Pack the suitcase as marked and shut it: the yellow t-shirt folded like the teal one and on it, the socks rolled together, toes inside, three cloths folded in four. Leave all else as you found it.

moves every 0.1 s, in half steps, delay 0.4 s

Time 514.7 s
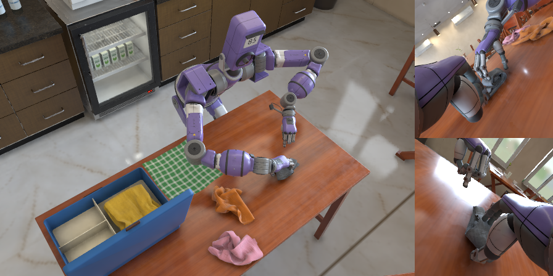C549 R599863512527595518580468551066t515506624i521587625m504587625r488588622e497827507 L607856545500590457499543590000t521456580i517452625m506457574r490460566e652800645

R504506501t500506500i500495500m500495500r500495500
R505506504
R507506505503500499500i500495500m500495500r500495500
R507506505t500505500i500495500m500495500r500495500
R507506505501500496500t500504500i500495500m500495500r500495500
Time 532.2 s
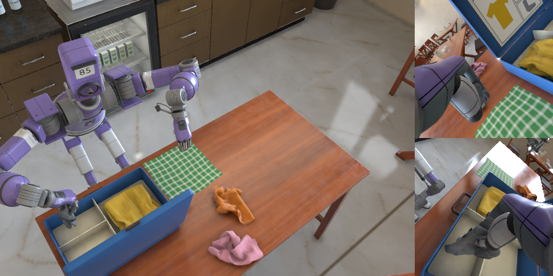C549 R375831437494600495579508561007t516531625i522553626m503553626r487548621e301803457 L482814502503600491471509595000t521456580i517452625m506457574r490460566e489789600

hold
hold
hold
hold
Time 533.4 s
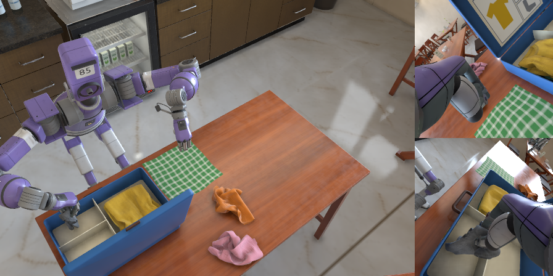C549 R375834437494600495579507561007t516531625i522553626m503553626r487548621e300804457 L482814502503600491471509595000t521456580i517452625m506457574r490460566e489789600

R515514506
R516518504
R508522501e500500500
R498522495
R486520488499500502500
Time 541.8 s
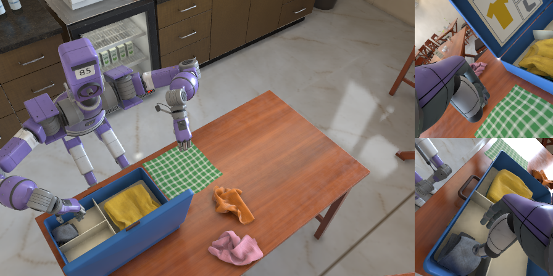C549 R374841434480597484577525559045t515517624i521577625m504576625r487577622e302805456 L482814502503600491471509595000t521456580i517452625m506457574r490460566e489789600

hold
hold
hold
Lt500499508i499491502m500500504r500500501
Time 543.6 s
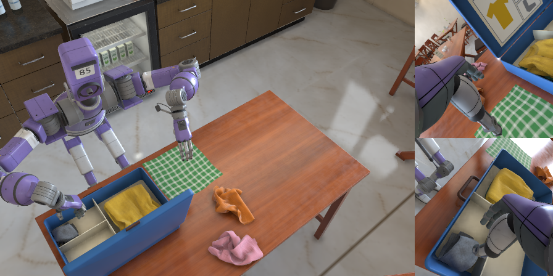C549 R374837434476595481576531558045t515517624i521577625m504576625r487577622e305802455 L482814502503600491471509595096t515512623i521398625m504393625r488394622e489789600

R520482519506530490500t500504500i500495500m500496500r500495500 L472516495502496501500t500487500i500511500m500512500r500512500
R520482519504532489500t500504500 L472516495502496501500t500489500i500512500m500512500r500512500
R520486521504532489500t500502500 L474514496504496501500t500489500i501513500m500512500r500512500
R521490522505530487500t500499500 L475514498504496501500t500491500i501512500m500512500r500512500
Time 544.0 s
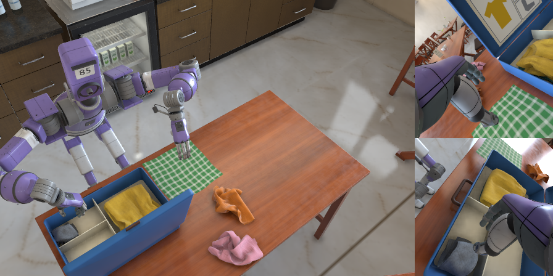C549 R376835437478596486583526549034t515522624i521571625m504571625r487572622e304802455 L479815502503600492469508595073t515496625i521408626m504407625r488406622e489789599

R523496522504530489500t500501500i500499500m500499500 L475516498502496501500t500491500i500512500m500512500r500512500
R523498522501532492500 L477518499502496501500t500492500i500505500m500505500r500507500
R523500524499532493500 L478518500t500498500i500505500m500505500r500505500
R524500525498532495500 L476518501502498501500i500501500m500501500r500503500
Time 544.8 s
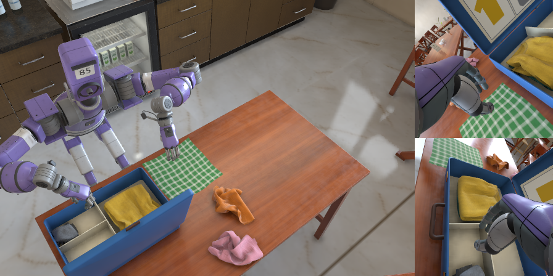C549 R386831447489599498599511505025t515526624i521566625m504566625r487567622e299802458 L468822501502600496464505593029t515475625i521432625m504431625r488431622e490788594

R526504526500532496500 L480518503502496501500t499500500
R526506526500532496500 L480518503502498501500t500501500i500499500e499492491
R527506528500532496500 L480518503501498503500e499496491
R527506528500532496500 L481518503502498501500
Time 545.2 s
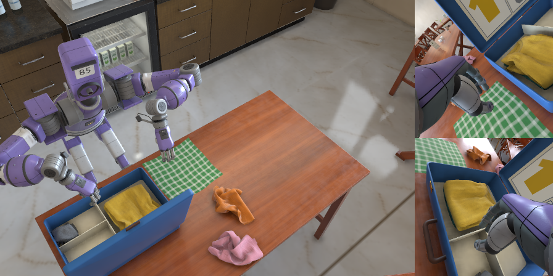C549 R393831453493600499597507477026t515526624i521567625m504566625r487567622e300800457 L462827501501600497461503592024t515473624i521434625m504433625r488432622e490788590

R529508529498534495500 L483520504502496501500
R529510529498534495500 L481520503502496501500
R524508525500528496500 L485518505
R519506518500520496500 L490512504502498501500
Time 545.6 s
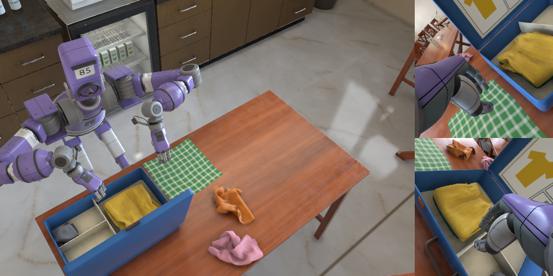C549 R399833459496600501589504454026t515526624i521567625m504566625r487567622e307800454 L458831502501600499459502591026t515474624i521433625m504433625r488432622e490788588

R511504511499512497500 L492508503
hold
L500500500
R500500500
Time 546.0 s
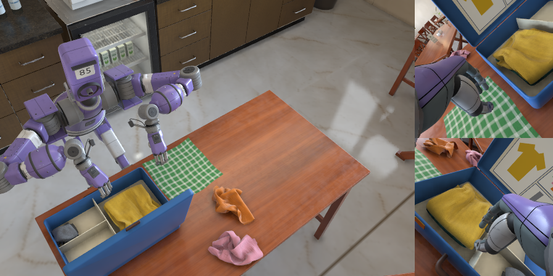C549 R404834464499600500578501438026t515526624i521567625m504566625r487567622e315799451 L455834503500600499457501590026t515474624i521433625m504433625r488432622e490789586

hold
B500502500
B498505500
B496510500
B495515500
B493520500
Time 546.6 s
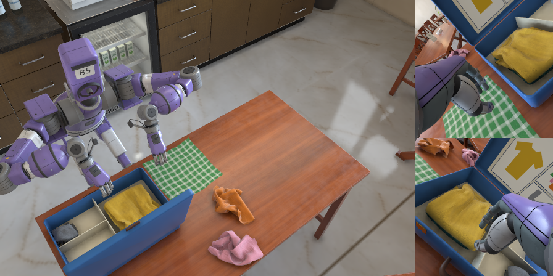C549 R405835465500600500576500435026t515526624i521567625m504566625r487567622e318799450 L454835503500600500457500590026t515474624i521433625m504433625r488432622e490789586

B492523501
B491527501
B489530500
B488533500
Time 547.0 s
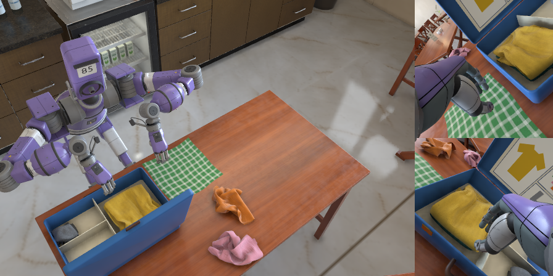C549 R408835470500600500576500435026t515526624i521567625m504566625r487567622e321800456 L457835507500600500457500590026t515474624i521433625m504433625r488432622e494789591

B488534501
B487536501
B487536500
B487537500
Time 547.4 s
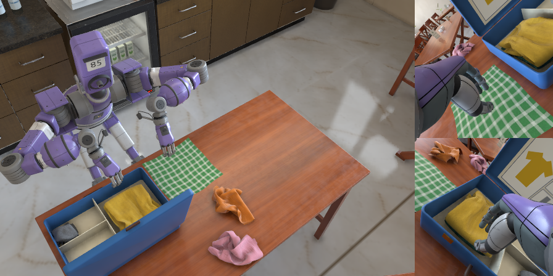C549 R415835480500600500576500435026t515526624i521567625m504566625r487567622e329800467 L465835518500600500457500590026t515474624i521433625m504433625r488432622e501789603

B488536501
B488535501
B488533500
B489531500
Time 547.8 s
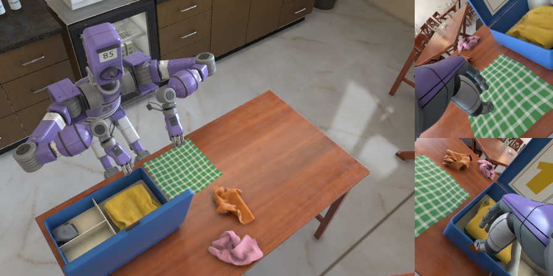C549 R423835493500600500576500435026t515526624i521567625m504566625r487567622e336800478 L473835531500600500457500590026t515474624i521433625m504433625r488432622e508789614

B490528501
B491524501
B493520500
B494517500
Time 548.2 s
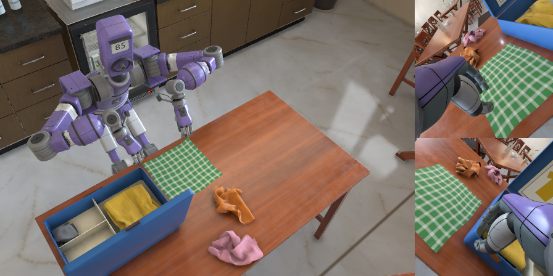C549 R434835508500600500576500435026t515526624i521567625m504566625r487567622e347799495 L483835546500600500457500590026t515474624i521433625m504433625r488432622e519789631

B496512500
B498507500
hold
hold
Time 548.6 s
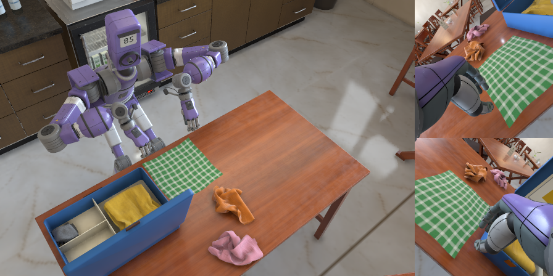C549 R440835518500600499576500436026t515526624i521567625m504566625r487567622e353799503 L489835556500600500456500590026t515474624i521433625m504433625r488432622e525789639

hold
hold
R500504500 L500506500
R500532500500502500500 L496532499
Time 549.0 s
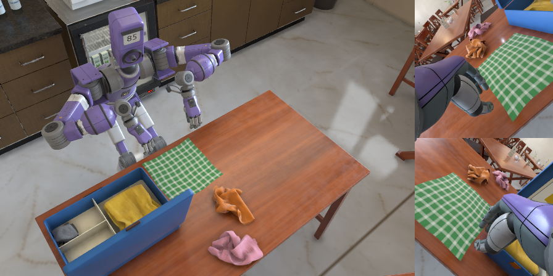C549 R441835520500600499576500436026t515526624i521567625m504566625r487567622e354799504 L491835558500600500456500590026t515474624i521433625m504433625r488432622e526789641

R500562500 L494562500498498499500
R501584498498504499500 L492584499498496499500
R500594500499506497500 L490594498498496499500e503542477
R497590501499506497500 L490590498498496499500e504540480
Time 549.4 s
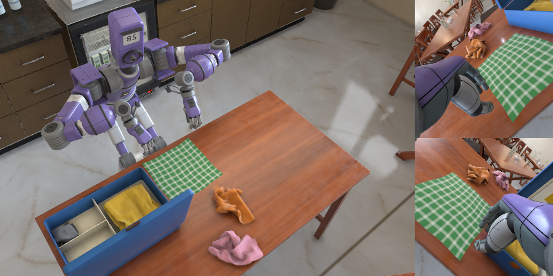C549 R441835520500600500576500436026t515526624i521567625m504566625r487567622e354800504 L490835558500600500456500590026t515474624i521433625m504433625r488432622e526789640

R498572499499504497500 L494572500498496499500e503534486
R500552500499504497500 L496550500
R500536500 L498534499498498499500
R500524500 L500524500
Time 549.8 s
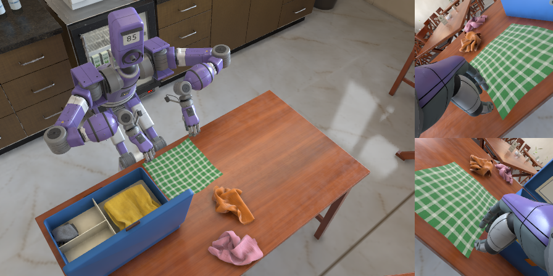C549 R441852519501600499574499433026t515526624i521567625m504566625r487567622e353808505 L489852557501600499454501589026t515474624i521433625m504433625r488432622e527797637

R500516500 L500516500
R500508500 L500510500
R500504500
hold
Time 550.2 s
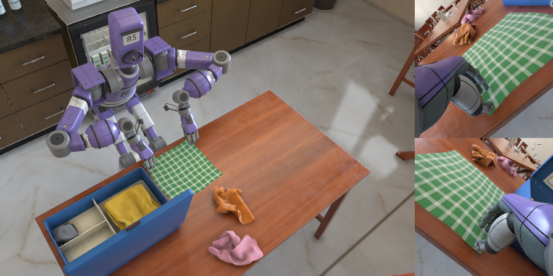C549 R441864519502600498573497431026t515526624i521567625m504566625r487567622e353815505 L488864557501600498453502588026t515474624i521433625m504433625r488432622e527803634

hold
Rt500505500i500495500m500495500r500495500 Lt500495500i500504500m500505500r500505500
hold
Ri500495500m500495500r500495500 Li500505500m500505500r500505500
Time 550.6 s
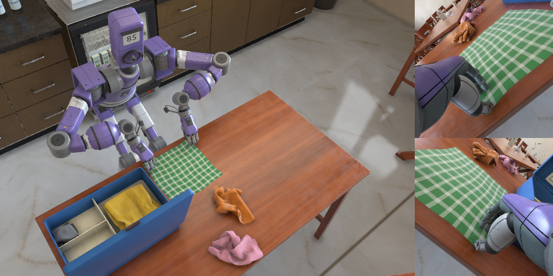C549 R441867519502600498572497431025t515527624i521567625m504566625r487567622e353816506 L488867557501600498452503588025t515473624i521433625m504433625r488432622e527805634

Rt500504500i500495500m500494500r500494500 Lt500496500i500505500m500505500r500505500
Rt500504500i500495500m500495500r500495500 Lt500496500i500505500m500505500r500505500
Rt500504500i500495500m500494500r500494500 Lt500496500i500505500m500505500r500505500
Rt500504500i500494500m500494500r500494500 Lt500496500i500505500m500505500r500505500
Rt500504500i500494500m500494500r500494500 Lt500496500i500505500m500505500r500505500
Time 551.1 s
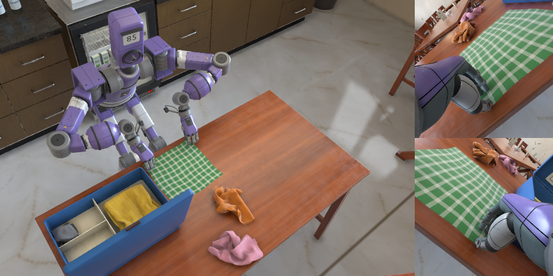C549 R441867519502600498572497431016t515531624i521562625m504561625r487562622e353816506 L488867557501600498452503588016t515469624i521437625m504438625r488438622e527805634

Rt500505500i500494500m500494500r500494500 Lt500496500i500505500m500505500r500505500
Rt500505500i500494499m500494499r500494500 Lt500495500i500505500m500505500r500505500
Rt500506499i500493498m500494499r500495500 Lt500495500i500506500m500505500r500505500
Rt500506500 Lt500495500i500506499m500505500r500505500
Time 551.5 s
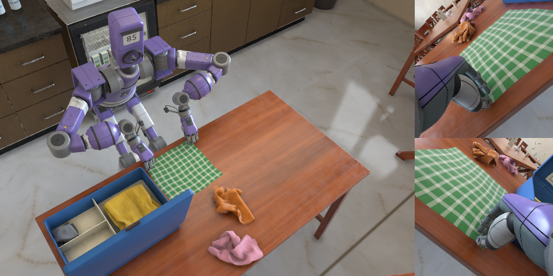C549 R441867519502600498573497431004t515535625i521555626m504554626r487554622e353816506 L488867557501600498452503588005t515464624i521444626m504445625r488445622e527805634

Rt500506500m500498500 Lt500494500m500505500r500504500
Rt500506500 Lt500493500
Rt500507499i500499500 Lt500493499
Rt500507497i499498499m500498499 Lt500493497i499505498m500502498
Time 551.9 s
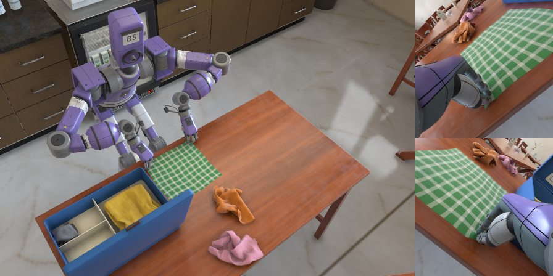C549 R441867519502600498573497431000t515539625i521549625m504547625r487548622e353816506 L488867557501600498452503588000t515460625i521449626m504450626r488451622e527805634

Rt501511495i499495498m501497498 Lt501487496i499509497m501503498
Rt502515495i499491497m501496498 Lt501484495i498511496m501504498
Lt501484495
Rt502514496 Lm500504498
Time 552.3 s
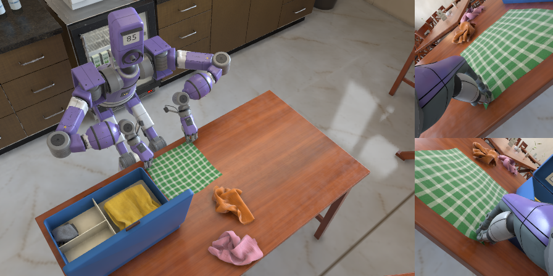C549 R441866519502600498573497431000t515542626i522550626m504547626r487547622e353816506 L488866557501600498452503588000t515459626i522449626m504453626r488453622e527805634

hold
hold
hold
hold
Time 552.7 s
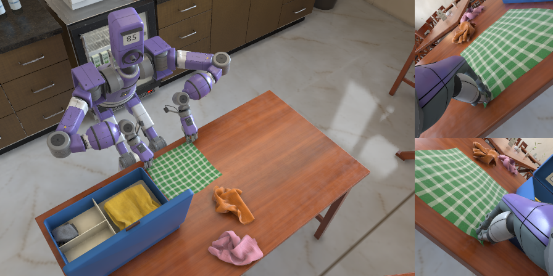C549 R441867519502600498573497431000t514544625i522550626m504547625r487547622e353816506 L488867557501600498452503588000t514457625i521450625m504453626r488453622e527805634

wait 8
R501494498 L501494498
R501484498e503486499 L503484499
R501480496501500503500e506480496 L503480497502500501500
R503482497m500496498 L501482496
R503488499 L501488498
Rt501500500i498498500m500502500r500502500 Lt501499499i501500500m500496500r500496500
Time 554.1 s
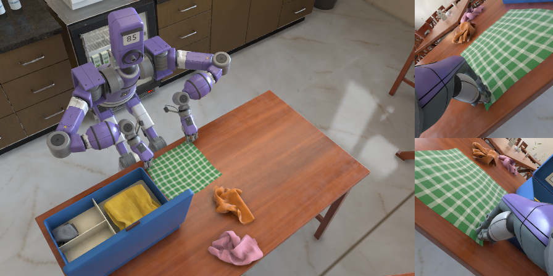C549 R441865519502600498573497431000t515545625i523551626m504547626r487547622e353815505 L488865557501600498452502588000t514457625i521450625m504453626r488453622e527804634

Rt500499500i498500500m500504500r500504500
hold
hold
Rt501501499i500498499 Li499500500
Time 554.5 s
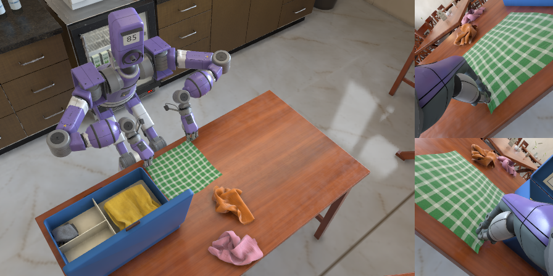C549 R442862519501600499573499431000t515545625i523551626m504546626r487547622e354813505 L488862556501600499452502588000t514457625i521450625m504453626r488453622e527802634

Rt501502499
Lt501496499m500501500
Rt501504499i500497499m500499500 Li500501499
hold
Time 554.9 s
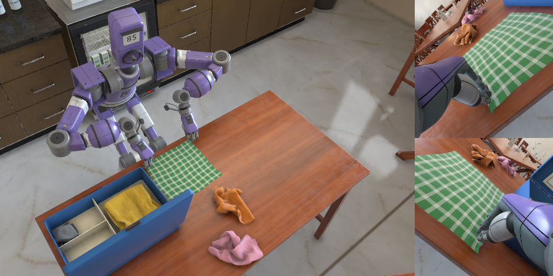C549 R442862519501600499573499431000t514542625i521552626m504550625r487551622e354813505 L488862556501600499452502588000t514459625i522450626m504449626r488449622e527802634

Rm500499499
Rt501503499
hold
hold
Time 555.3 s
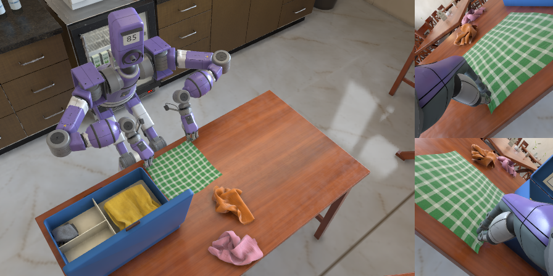C549 R442862519501600499573499431000t514543625i521552626m504550626r487551622e354813505 L488862556501600499452502588000t514459625i521450626m504450626r488449622e527802634

Lt501497499i500499500
hold
hold
Ri500498499
hold
hold
Rt501504498
hold
Ri499497499
hold
Li501498500
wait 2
Lt501498499
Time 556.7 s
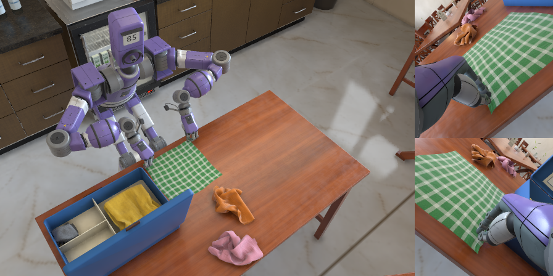C549 R442862519501600499573499431000t514543624i521552626m504550625r487551622e354813505 L488862556501600499452502588000t514460625i522451625m504450626r488449622e527802634

hold
hold
Lt500497499
Lt501496499
hold
Ri500498499 Lt501496499
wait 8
Rt500503499
hold
hold
hold
R505502498500502500500 L500500494t501497499i500496501
R510502497t500498500i500503501m500504501r500505500 L503502488500498500500t501502500i501493501m500495500r500495500
R512502496500502500500t500485501i501514502m500511501r500514501 L502504484500496500500t500513501i502483502m500487501r500489500
R513504494500504500500t501477501i501521502m500522502r500524500 L502504484500496500500t501521500i501476501m500477500r500480500
R508504497500504500500t500475500i500520500m500522500 L503502488t500521499i500477499m500482500r500478500
R504504500t500484499i499515498r501511499 L500502494500498500500i499484499m500488499
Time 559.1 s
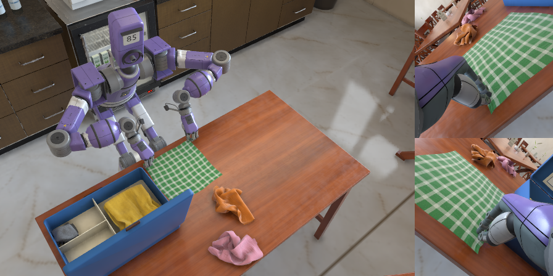C549 R442863519501600499572499431000t514543624i522552625m504550625r487551622e355813505 L488862556501600499452502588000t514460625i521450625m504450626r488449622e527802633

R503504499500502500500m500508499r501506499 L499504497i499493499m500492499
Lt501502500i499498499m500495500
R500504500t501500500i500501500r500502500 L500504500
R500506500i499499500 L500506500
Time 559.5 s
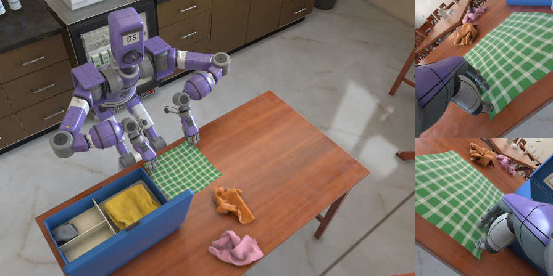C549 R445863518501600499571499429032t514523625i523570627m504569626r487572622e357814504 L489863553501600499450501587032t515477625i523430627m504431626r487431622e527803631

R500506500 L500508500
R500506500 L500508500
R500510500 L500508500
R500510500 L500510500
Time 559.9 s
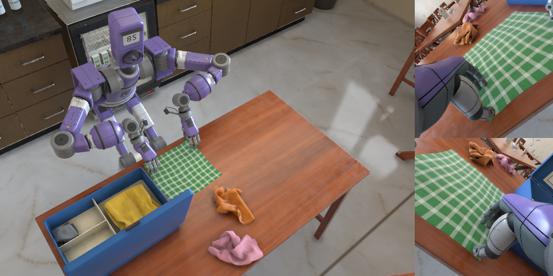C549 R445864518501600499570499429047t514516624i522578625m504577625r488577621e358815504 L489864552501600499450501586045t515484624i521423625m504423625r487423622e527803630

R500508500 L500508500
R500506500 L500506500
R500504500 L500504500
hold
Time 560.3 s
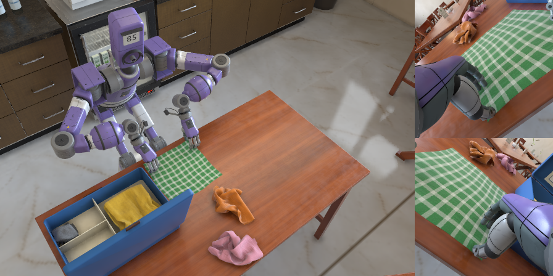C549 R445866518501600499570499428046t515516624i521577625m504577625r488577622e358816504 L489866552501600499450501586046t515484624i521423625m504423626r487423622e527805630

Rt500501501
Rm501500500
Rt500502501i500497500m501497500r500497500 Lt500496500i500502500m500503500r500503500
Rt500505500i500495500m500495500r500495500 Lt500494500i500504500m500506500r500505500
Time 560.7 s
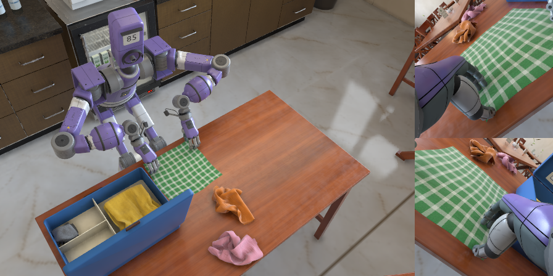C549 R445867518501600499570499429046t515517624i521577625m504577625r488577622e358816504 L489867552501600499450501586046t515484624i521423625m504423626r487423622e527805630

Rt500506500m500495500r500495500 Li500504500r500505500
Ri500495500m500495500r500495500 Lt500495500i500504500m500506500r500506500
Rt500505500i500495500m500495500r500495500 Lt500496500i500504500m500506500r500506500
Rt500506500i500495500m500495500r500495500 Lt500496500i500504500m500506500r500506500
Rt500506500i500495500m500495500r500495500 Lt500496500i500504500m500506500r500506500
Rt501506500i500495500m500495500r500495500 Lt500495500i500504500m500506500r500506500
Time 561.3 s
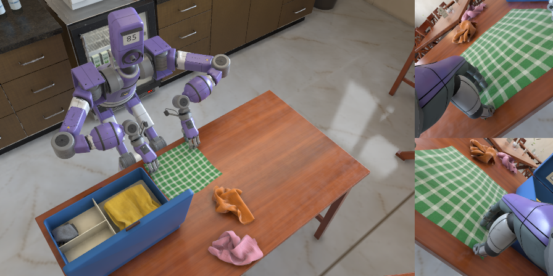C549 R445867518501600499570499429037t515520625i521572625m504572625r488572622e358816504 L489867552501600499450501586036t515479624i521427625m504429626r488428622e527805630

Rt501507500i500495500m500495500r500495500 Lt500495500i500504500m500506500r500506500
Rt501507499i500495500m500495500r500495500 Lt500495500i500504500m500506500r500506500
Rt500507499i500495500m500495500r500495500 Lt500494500i500504500m500506500r500506500
Rt500506500i501495500m500495500r500495500 Lt500494500i500504501m500506500r500506500
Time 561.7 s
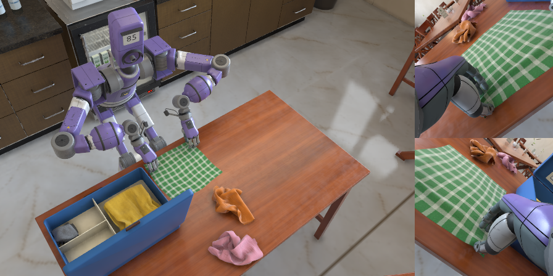C549 R445867518501600499570499429026t514524625i521565625m504565625r488566622e358816504 L489867552501600499450501586027t515476625i521432625m504436626r488436622e527805630

Rt500505500i501495500m500495500r500495500 Lt501494499i500504500m500506499r500506500
Rt500504500i500495500m500494500r500495500 Lt501494500i500505500m500506500r500506500
Rt500506500i500495500m500494500r500495500 Lt500494500i500507500m500506500r500506500
Rt500506500i500494500m500494500r500495500 Lt500495500m500505500r500506499
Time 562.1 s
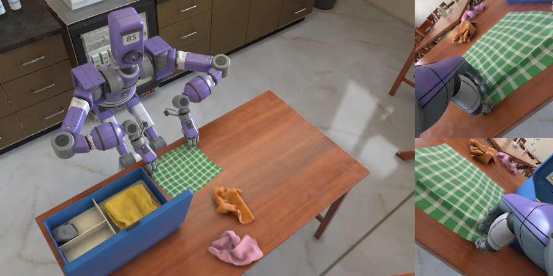C549 R445867518501600499570499429013t515531624i521559625m504559626r488559622e358816504 L489867552501600499450501586016t514471625i521437625m504443626r487443622e527805630

Rt500506500i500494500m500494500r500495500 Lt500493500i500506500m500506500
Rt500507499i500494499m500494499r500495500 Lt500493499i500507499m500505499
Rt500508499i500494498m500494499r500495500 Lt500493499i500507499r500501500
Rt500507499i500496499m500497499 Lt499495499i500508498m501502499
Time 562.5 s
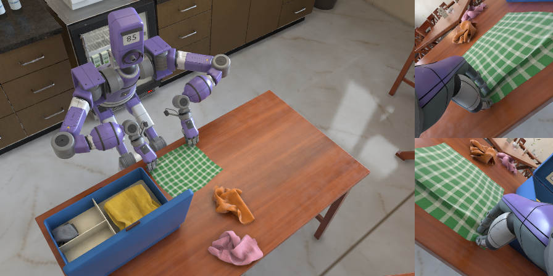C549 R445867518501600499570499429003t515536625i521554626m504553626r488553622e358816504 L489867552501600499450502586005t515466625i521443626m504449626r487451622e527805630

R497506501500500500500t500511497i499494498m500496498 Li499504499
Rt501515495i499492497m500495497 Lt500489497i499505498m501504498
Ri499493497 Lt500485495i499507497m500505497
Lt500484495i499508497
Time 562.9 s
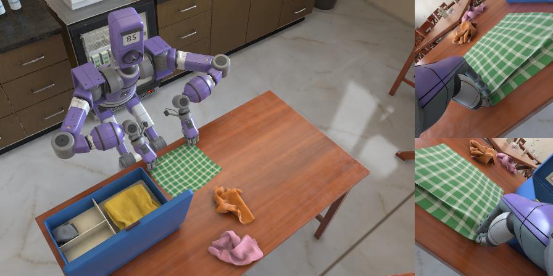C549 R445866518501600499570498429000t515537626i522550625m504550627r488548622e358816504 L489866552501600498450502586000t516465626i522447626m503452626r487453621e527805630

Rt501513496
Rm501495498 Lm501505498
hold
hold
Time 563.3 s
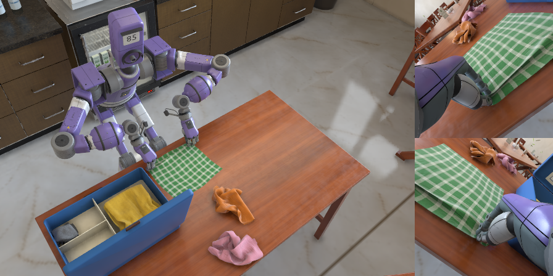C549 R445867518501600499570498429000t515540625i522548625m503550626r488547622e358816504 L489867552501600498450502586000t516463625i521447626m503452626r487453621e527805630

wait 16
R499494497 L502494501
R500482496 L504484501e499482502
R501476496502500501500 L503476499502500501500
R501474496t502511496 L503474499
R501476496 L503474497
R501476498501500503500 L503476497
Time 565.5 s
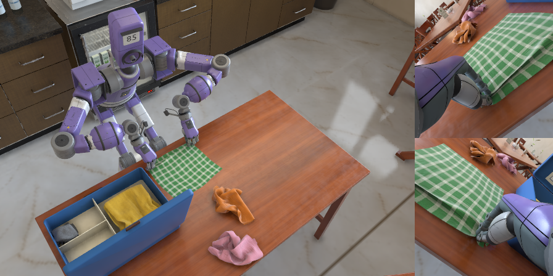C549 R445865518501600499570498429000t514542625i522549625m504548625r488547622e357815504 L489866552501600499450501586000t516462625i521447626m503451627r487453621e527803630

R500484500t501503499i499500500m500502500r500504500 L501484498502500501500
R502494501500500500500
Rt501503499 L500500500
hold
